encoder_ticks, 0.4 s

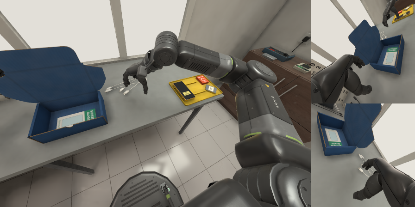R joints 103 49 -78 113 78 -67 27, 523 -119 114, 0 0 -100, 77 63 0, 83, tips 15 -2 124, 24 96 125, 6 96 125, -10 40 66, -21 39 59. L joints 93 86 -65 103 117 -58 -30, 504 363 164, 19 -18 -97, -70 67 -26, 65, tips 15 -7 124, 24 -87 125, 7 -87 125, -10 -41 67, -21 -39 60. Torso joints 142. Base. Head -24 40. Camera 184 -34 448, 53 -31 -79, -40 -91 9
3223,2606,1159,3337,2940,1282,2357,83,15,-2,124,24,96,125,6,96,125,-10,40,66,-21,39,59,3110,3021,1310,3221,3379,1384,1705,65,15,-7,124,24,-87,125,7,-87,125,-10,-41,67,-21,-39,60,142,0,0,2048,1774,2504

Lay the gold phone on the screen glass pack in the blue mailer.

3160,2762,1227,3230,3198,1275,1851,83,15,-2,124,24,96,125,6,97,125,-10,40,66,-21,39,59,3110,3021,1310,3220,3379,1383,1705,65,15,-6,124,23,-87,125,6,-87,125,-10,-41,66,-20,-39,59,142,0,0,2048,1774,2504
